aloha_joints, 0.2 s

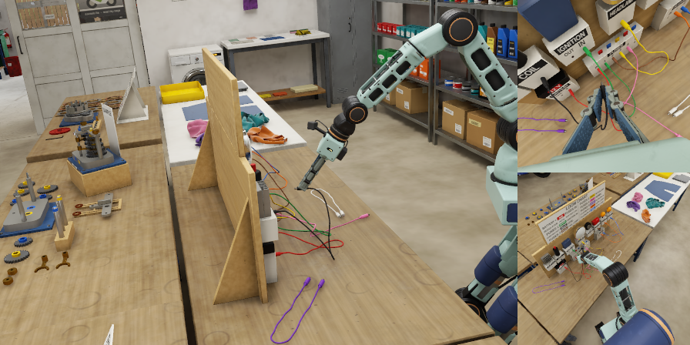R joints -11 26 -4 106 -12 13 18, 658 61 221, 57 0 -82, 0 -100 0, 10. Torso joints 358. Base. Camera 410 1639 855, 23 -91 -34, -97 -21 -10
[-0.188, 0.459, -0.072, 1.851, -0.202, 0.229, 0.314, 0.07, 0.358, 0.000, 0.000, 0.000]

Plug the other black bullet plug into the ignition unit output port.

[0.039, 0.496, 0.178, 1.778, -0.169, 0.265, 0.081, 0.00, 0.358, 0.000, 0.000, 0.000]
